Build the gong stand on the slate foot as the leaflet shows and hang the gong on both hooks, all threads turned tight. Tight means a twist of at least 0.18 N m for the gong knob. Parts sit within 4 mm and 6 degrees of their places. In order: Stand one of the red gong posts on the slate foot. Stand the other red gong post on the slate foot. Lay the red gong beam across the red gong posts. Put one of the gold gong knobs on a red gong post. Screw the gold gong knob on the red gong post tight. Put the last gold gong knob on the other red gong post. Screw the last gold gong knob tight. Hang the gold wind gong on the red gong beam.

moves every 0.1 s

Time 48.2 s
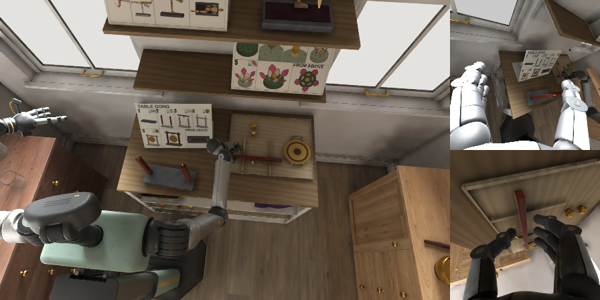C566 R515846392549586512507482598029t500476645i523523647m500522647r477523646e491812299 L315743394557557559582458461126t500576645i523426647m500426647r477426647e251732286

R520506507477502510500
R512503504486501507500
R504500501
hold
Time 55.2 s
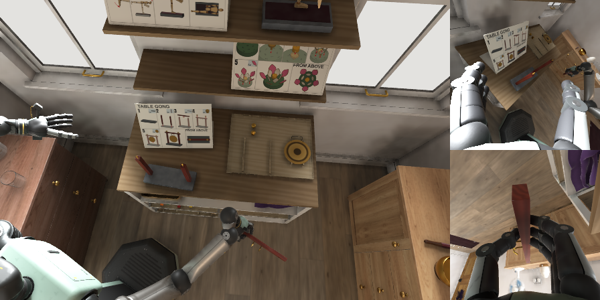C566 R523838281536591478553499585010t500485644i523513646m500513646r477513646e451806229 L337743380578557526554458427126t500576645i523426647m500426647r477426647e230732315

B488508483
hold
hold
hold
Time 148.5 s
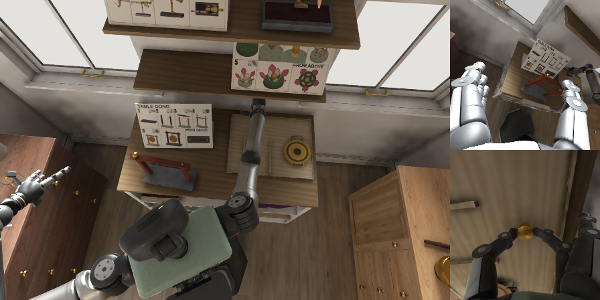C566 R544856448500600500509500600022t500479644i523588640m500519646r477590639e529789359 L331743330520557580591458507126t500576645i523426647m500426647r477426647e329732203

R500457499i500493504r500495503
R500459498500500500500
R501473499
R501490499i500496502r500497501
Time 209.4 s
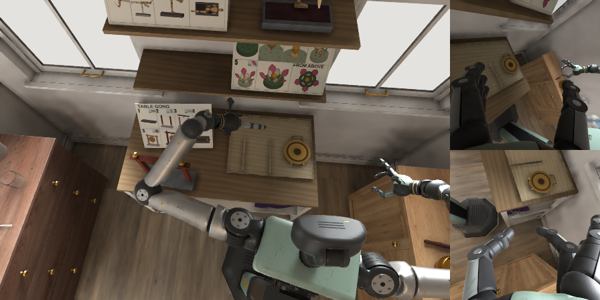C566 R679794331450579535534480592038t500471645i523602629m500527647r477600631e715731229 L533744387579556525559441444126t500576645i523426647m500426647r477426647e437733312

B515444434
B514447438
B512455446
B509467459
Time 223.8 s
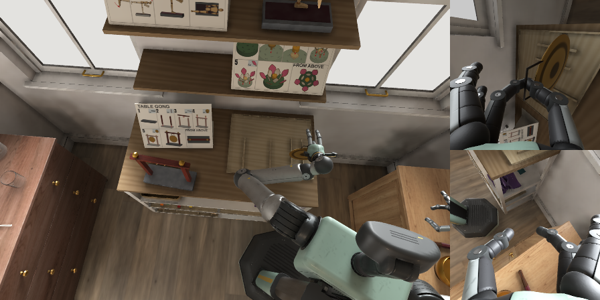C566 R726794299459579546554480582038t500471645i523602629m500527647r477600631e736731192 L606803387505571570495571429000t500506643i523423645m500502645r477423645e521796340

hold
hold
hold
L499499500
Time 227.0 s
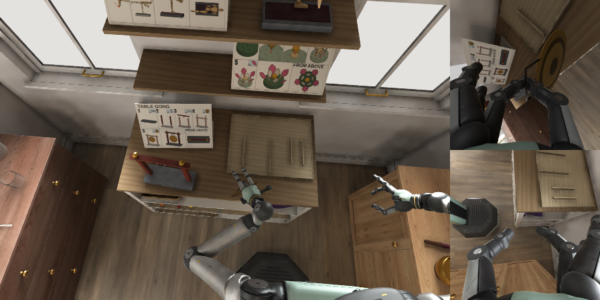C566 R668794315442579521509480598038t500471645i523602629m500527647r477600631e728731226 L520803336471570565529571436000t500507644i523423645m500500646r477423645e468797253

L490525519509502503500
L484529520510506503500m500519489
L480526518509511503500t500487494
L477517511508512503500
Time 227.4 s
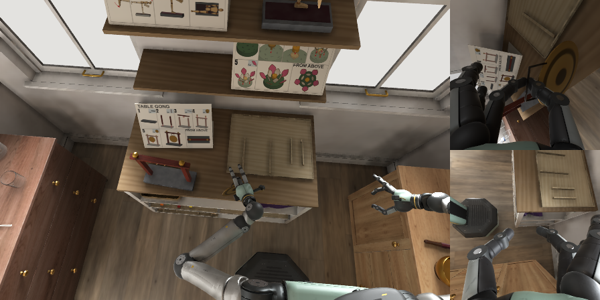C566 R668794315442579521509480598038t500471645i523602629m500527647r477600631e728731225 L513815346475559576518580443000t500509645i523423645m500498647r477423645e459791246

L472509507508511503500e497514449
L468503501506509502500e501514446
L464501495503507501500e495502454
L463498492500506500500t500491496i500504502m500513493r500505502e488488468
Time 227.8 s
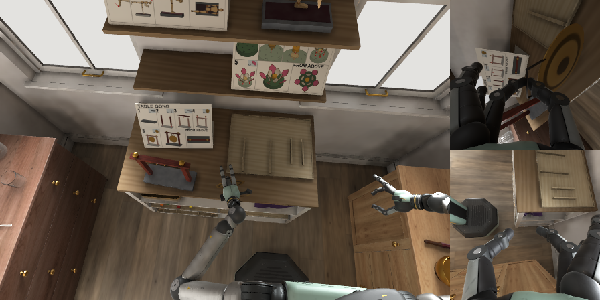C566 R668794315442579521509480598038t500471645i523602629m500527647r477600631e728731225 L499816346484553583509585447000t500509645i523423645m500498647r477423645e457794226

L463497489497504499500t500497499i500502501m500504498r500503501e487483478
L463493488494503499500t500497498i500495498r500495498e487482488
L462489486492502499500t500497498i500490495r500489495e485478498
L460485485490501498500t500494497i500488494m500508496r500487494
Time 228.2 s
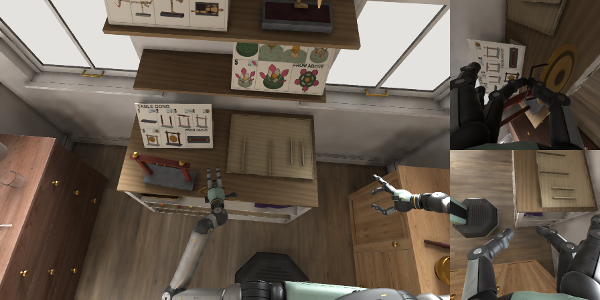C566 R668794315442579521509480598038t500471645i523602629m500527647r477600631e728731226 L483814341489561578508579439000t500512645i523418643m500497647r477418643e451786218

L461480487490502499500t500489494i500493496m500515491r500493496
L463476491492503500500t500486493i500499500m500518489r500501500
L464475494494505499500t500490495i500506503m500512493r500505503e488474501
L464474496495507499500t500497499i500507504m500502499r500507504e490479498
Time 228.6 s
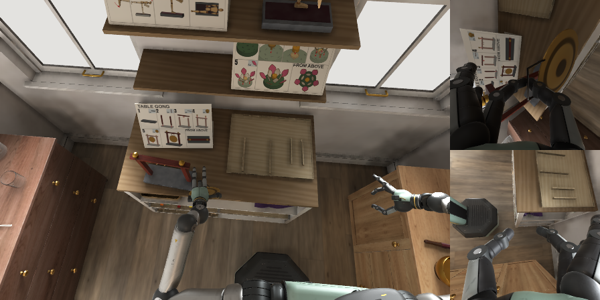C566 R668794315442579521509480598038t500471645i523602629m500527647r477600631e728731226 L467805337495569572505572431000t500511645i523417642m500498646r477417643e445775218

L463476498497508500500i500503502r500503501
L462480500499509500500t500497499i500496498m500502499r500497498
L460486501500509500500t500494497i500492496m500506497r500492495
L459491501500508500500t500489494i500495497m500513492r500494497
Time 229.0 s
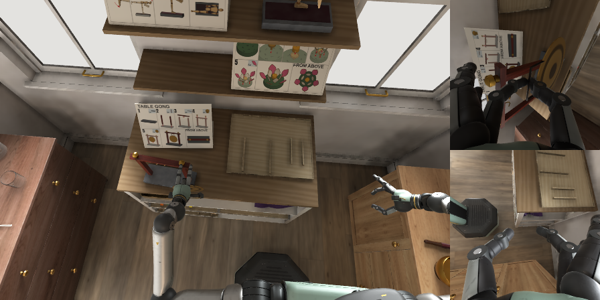C566 R667794315442579521509480598038t500471645i523602629m500527647r477600631e728731226 L451798337505570571495571430000t500512645i523414641m500498646r477415641e444772217

L458497502501507500500t500487493i500501500m500517490r500501500
L457500505503505500500i500504502m500515491r500505503
L459505506505504499500t500495497i500507504m500505497r500507504
L461507508508503498500t500499499i500506503m500500499r500506503e500499501
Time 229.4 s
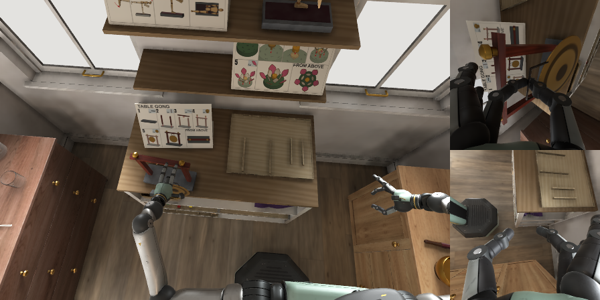C566 R667794315442579521509480598038t500471645i523602629m500527647r477600631e728731226 L432799340512566574491575435000t500512644i523418643m500498645r477419644e444771218

L465510510512502498500i500499500r500499499
L468511512515501498500t500495498i500493496m500504498r500493496
L470511513517500498500t500490495i500494497m500511494r500493497
L473509512517500498500t500487494i500500499m500515492r500499500
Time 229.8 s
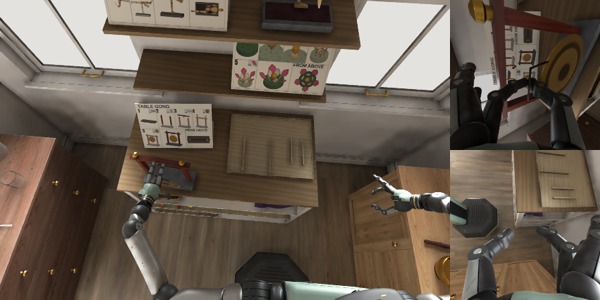C566 R667794315442579521509480598038t500471645i523602629m500527647r477600631e728731226 L418804346515548587493588453000t500512644i523414641m500499644r477414641e445775219

L485505506510500499500i500504502r500505502
L495500501t500495497i500507504m500504498r500507504
L501497499t500506500i500481487m500492502r500481487
Lt500505499i500483489m500495501r500483489
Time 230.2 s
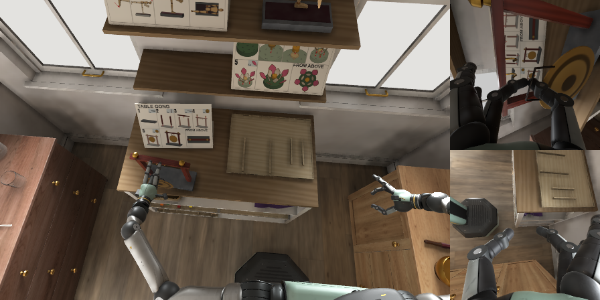C566 R667794315442579521509480598038t500471645i523602629m500527647r477600631e728731226 L415805347515542589493591458002t500516644i523409638m500496645r477408638e446777221

Lt500500498i500488492m500500499r500489492
Lt500491496i500503502m500510494
Lt500486495i500506505m500515492r500502501
Lt500486495i500507505r500502501
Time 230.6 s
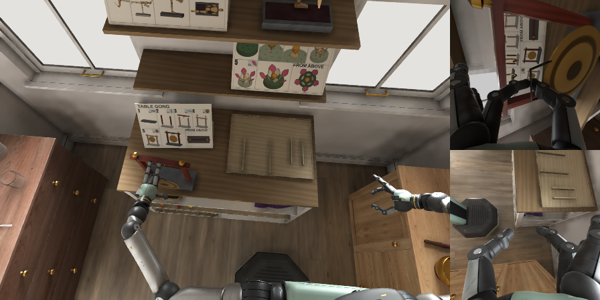C566 R667794315442579521509480598038t500471645i523602629m500527647r477600631e728731226 L415805347515543589493591458000t500515643i523406637m500502641r477409639e446777221

Lt500489496i500507504m500508496r500502501
Lt500496499i500507504m500499501r500504502
Lt500500501i500507504m500494503r500499499
Lt500499500i500504502m500495503r500493496
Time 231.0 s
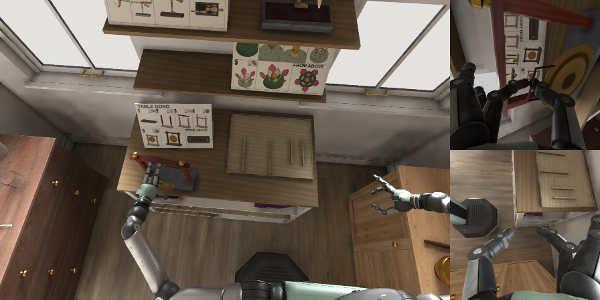C566 R667794315442579521509480598038t500471645i523602629m500527647r477600631e728731226 L415805347515543589493591458000t500516644i523415642m500499643r477417644e446777221

Lt500494497i500500499m500504498r500490493
Lt500487495i500501500m500513493r500492495
Li500502501m500513493r500496498
Li500504502r500499499
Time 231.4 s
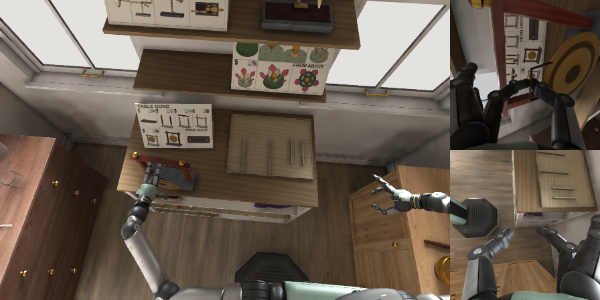C566 R667794315442579521509480598038t500471645i523602629m500527647r477600631e728731226 L415805347515543589493591458000t500514643i523417642m500501642r477410639e446777221

Lt500496498i500507503m500501500r500504502
Lt500500501i500505503m500495503
Lt500501500i500498499r500502501
Lt500496498i500492496m500501499r500500499
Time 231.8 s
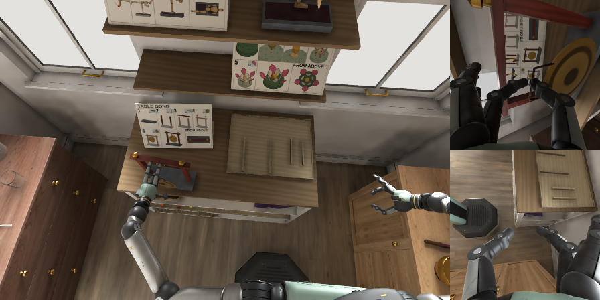C566 R667794315442579521509480598038t500471645i523602629m500527647r477600631e728731226 L415805347515543589493590458002t500517645i523420644m500498645r477414641e446777221

Lt500489495i500493497m500510494r500501500
Lt500486495i500499500m500514493r500503502
Li500504502m500511495r500506503
Lt500493498i500507504m500504499r500507504
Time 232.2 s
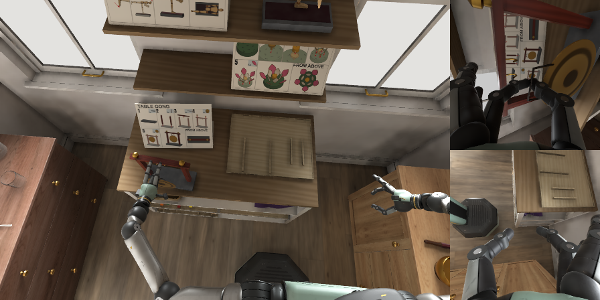C566 R667794315442579521509480598038t500471645i523602629m500527647r477600631e728731226 L415805347515543589493591458000t500515644i523418643m500501643r477418643e446777221

Lt500499500i500506503m500495502r500506503
Li500500499r500500499
Lt500496498i500493496m500500499r500494496
Lt500490496i500493496m500510495r500493497
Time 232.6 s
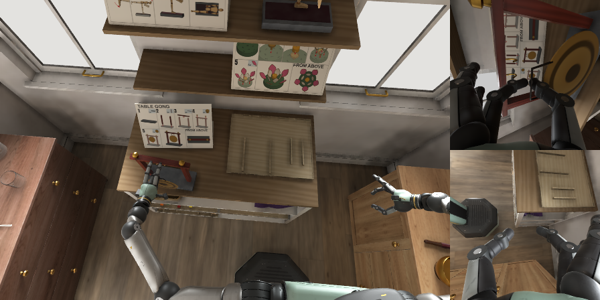C566 R667794315442579521509480598038t500471645i523602629m500527647r477600631e728731226 L415805347515543589493590458000t500516644i523417643m500499643r477418642e446777221

Lt500487495i500498499m500513493r500498500
Lt500488495i500503502r500504502
Lt500491496i500507503m500506497r500506503
Lt500498499i500507503m500497502r500506503
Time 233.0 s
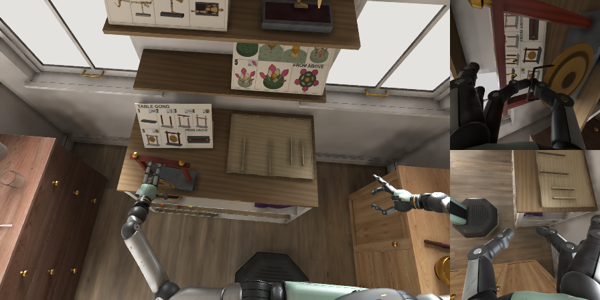C566 R667794315442579521509480598038t500471645i523602629m500527647r477600631e728731226 L415805347515543589493590458000t500514644i523420644m500501643r477420644e446777221

Lt500499499i500501501m500496502r500501500
Li500494497r500495497
Lt500494498i500491496m500504498r500491495
Lt500488496i500495497m500512494r500495497
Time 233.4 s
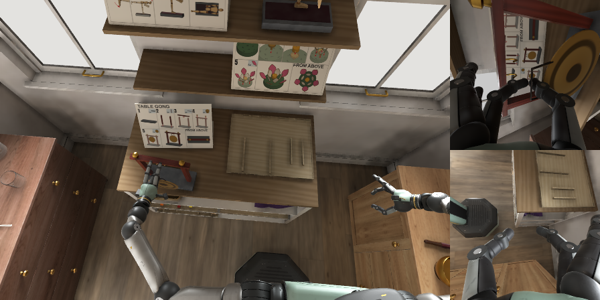C566 R667794315442579521509480598038t500471645i523602629m500527647r477600631e728731226 L415805347515543589493590458000t500516644i523415642m500500643r477415641e446777221

Lt500487495i500501501m500513493r500501501
Li500505502r500505503
Lt500492497i500507504m500505497r500507503
Lt500499500i500507503m500496502r500507503
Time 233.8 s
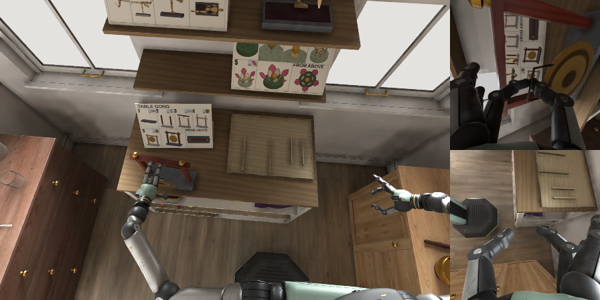C566 R667794315442579521509480598038t500471645i523602629m500527647r477600631e728731226 L415805347515543589493590458000t500514644i523420644m500501643r477421644e446777221

Li500501500r500501500
Lt500497498i500493496m500500499r500493497
Lt500490496i500492496m500509495
Lt500487494i500497499m500513493r500497499
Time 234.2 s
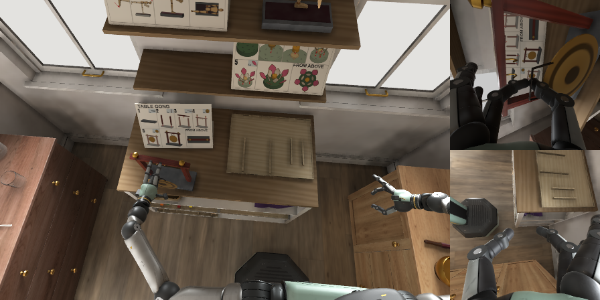C566 R667794315442579521509480598038t500471645i523602629m500527647r477600631e728731226 L415805347515543589493590458000t500515644i523416642m500501642r477416642e446777221

Lt500488495i500503502r500503501
Lt500492497i500507503m500505498r500507503
Lt500499500i500507503m500496503r500507503
Li500501500m500496502r500499500
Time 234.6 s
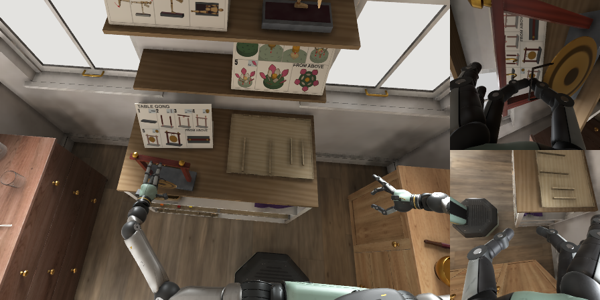C566 R667794315442579521509480598038t500471645i523602629m500527647r477600631e728731226 L415805347515543589493590458000t500516645i523422645m500500644r477422645e446777221

Lt500496499i500493497m500500499r500493497
Lt500490496m500509495
Lt500487494i500497499m500513493r500498499
Li500503501r500503501
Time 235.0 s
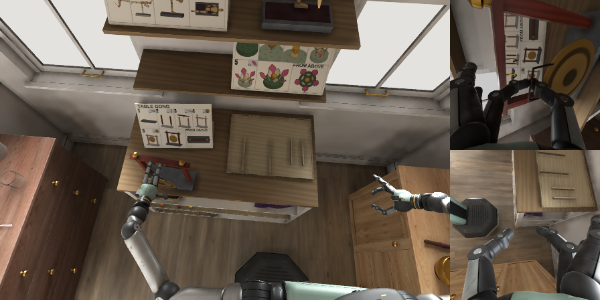C566 R667794315442579521509480598038t500471645i523602629m500527647r477600631e728731226 L415805347515543589493590458000t500514644i523416642m500501642r477416642e446777221

Lt500492497i500506503m500505498r500506503
Lt500499499i500507503m500496502r500507503
Lt500499500i500501500m500496502r500501500
Li500494497r500494497
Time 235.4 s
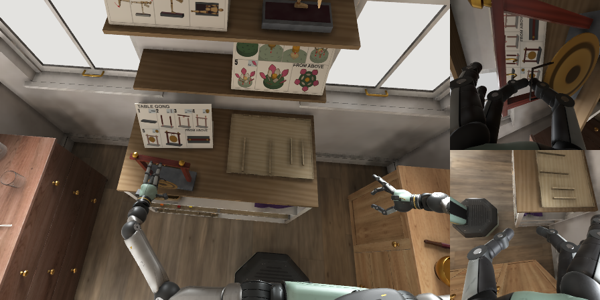C566 R667794315442579521509480598038t500471645i523602629m500527647r477600631e728731226 L415805347515543589493590458000t500516645i523421645m500498644r477421645e446777221

Lt500492497i500491495m500505497r500491495
Lt500487495i500495498m500513493r500495498
Lt500486494i500502501m500513493r500502501
Lt500488495i500505503r500505503
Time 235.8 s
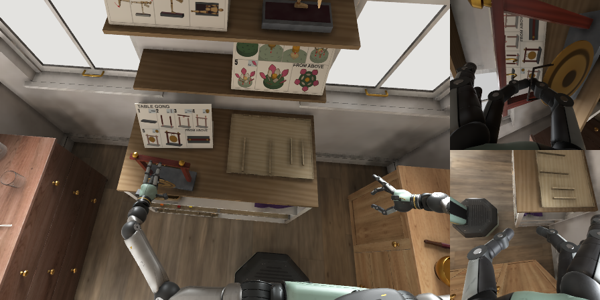C566 R667794315442579521509480598038t500471645i523602629m500527647r477600631e728731226 L415805347515543589493591458000t500514644i523416642m500501643r477416642e446777221

Lt500495498i500507504m500501500r500507504
Lt500499499i500505502m500496502r500505502
Li500498499m500496502r500498499
Lt500496498i500492496m500501499r500492496
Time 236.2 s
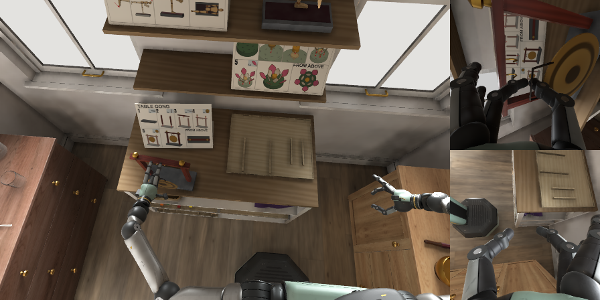C566 R667794315442579521509480598038t500471645i523602629m500527647r477600631e728731226 L415805347515543589493590458000t500516644i523420644m500498644r477420644e446777221

Lt500490496i500492496m500509495r500493496
Lt500487495i500499499m500513493r500499499
Li500503501r500503501
Lt500492497i500507503m500506497r500507504
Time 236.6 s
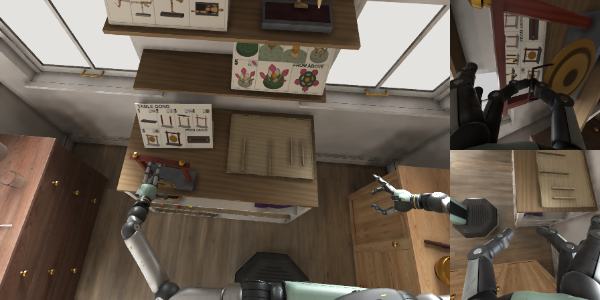C566 R667794315442579521509480598038t500471645i523602629m500527647r477600631e728731226 L415805347515543589493591458000t500514644i523417642m500501643r477417642e446777221

Lt500499500i500507503m500496502r500507503
Li500501501r500501501
Li500495498r500494497
Lt500493497i500492496m500506497r500491496
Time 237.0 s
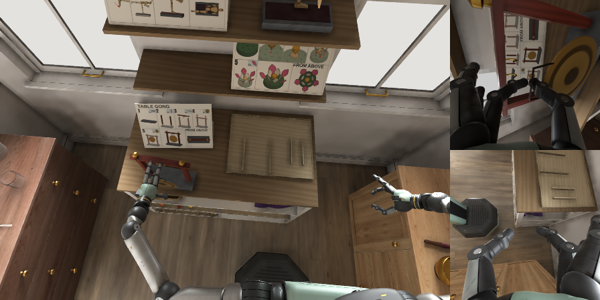C566 R667794315442579521509480598038t500471645i523602629m500527647r477600631e728731226 L415805347515543589493590458000t500516645i523418643m500498644r477417643e446777221

Lt500487495i500496498m500513493r500496498
Li500501501m500513493r500502501
Lt500488495i500505502r500503501
Lt500493497i500507504m500504498r500507503
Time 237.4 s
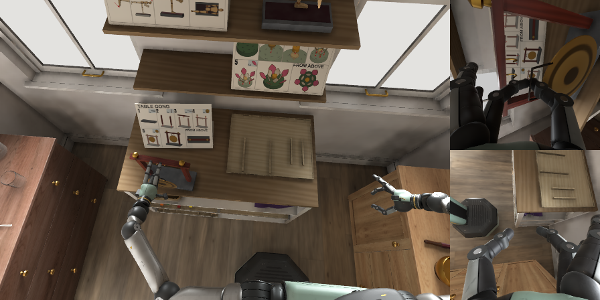C566 R667794315442579521509480598038t500471645i523602629m500527647r477600631e728731226 L415805347515543589493591458000t500514644i523418643m500501643r477417643e446777221

Lt500499499i500505502m500496502
Li500499499m500496502r500499500
Li500494497r500494497
Lt500493497i500491495m500505497r500492496
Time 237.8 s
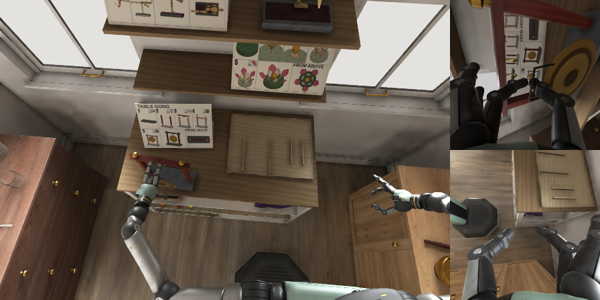C566 R667794315442579521509480598038t500471645i523602629m500527647r477600631e728731226 L415805347515543589493590458001t500516645i523417643m500498644r477417643e446777221

Lt500487495i500495498m500513493r500496498
Lt500487495i500502501m500513493r500502501
Li500505503r500504502
Lt500495498i500507504m500502499r500507504
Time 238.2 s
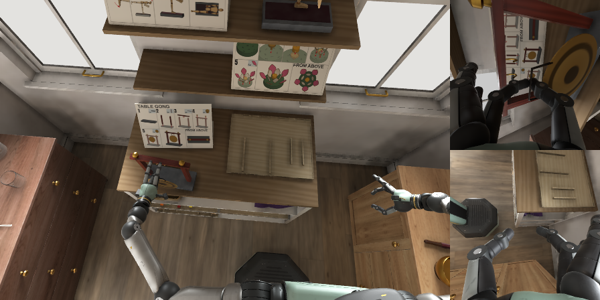C566 R667794315442579521509480598038t500471645i523602629m500527647r477600631e728731226 L415805347515543589493591458000t500514644i523417643m500501643r477417643e446777221

Lt500499500i500505502m500496502
Li500499499r500499499
Lt500497499i500493496m500500501r500493496
Lt500491496m500509496r500493496
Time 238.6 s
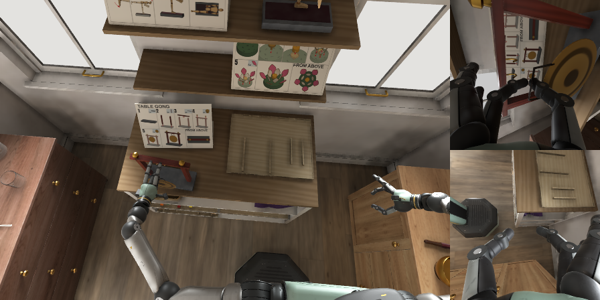C566 R667794315442579521509480598038t500471645i523602629m500527647r477600631e728731226 L415805347515543589493590458000t500516645i523416642m500499644r477416642e446777221

Lt500487494i500498499m500514492r500499499
Lt500487495i500504502m500512493r500504502
Lt500491496i500507504m500507496r500507504
Lt500498499i500507503m500497501r500507503
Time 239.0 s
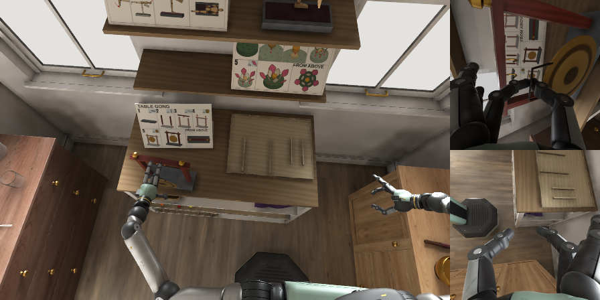C566 R667794315442579521509480598038t500471645i523602629m500527647r477600631e728731226 L415805347515543589493590458000t500514644i523419644m500501643r477419644e446777221

Lt500499500i500502501m500496502r500501501
Li500495497r500495497
Lt500493498i500491495m500504498r500491495
Lt500488495i500495497m500512493r500495497
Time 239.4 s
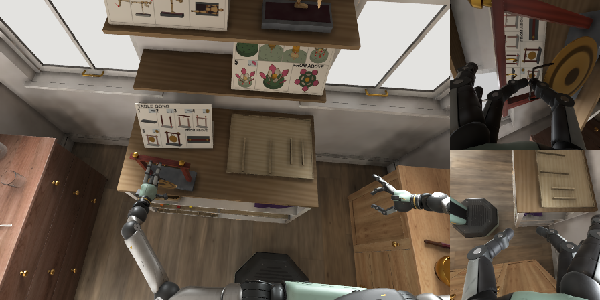C566 R667794315442579521509480598038t500471645i523602629m500527647r477600631e728731226 L415805347515543589493590458000t500516645i523416642m500500644r477415642e446777221

Lt500487495i500501501m500513493r500501501
Lt500488495i500505503r500505503
Lt500493497i500507503m500505498r500507504
Lt500499499i500507503m500496502r500506503
